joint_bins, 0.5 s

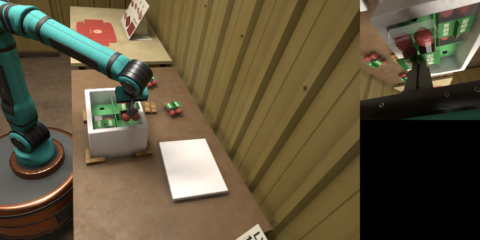R joints 34 -2 102 23 99 -130, 530 -209 227, -4 50 -86, -100 -10 -1, 3. Base. Camera 466 -950 810, 28 71 -65, 96 -23 15

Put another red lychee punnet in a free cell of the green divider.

128 132 146 127 108 119 1 128 128 128
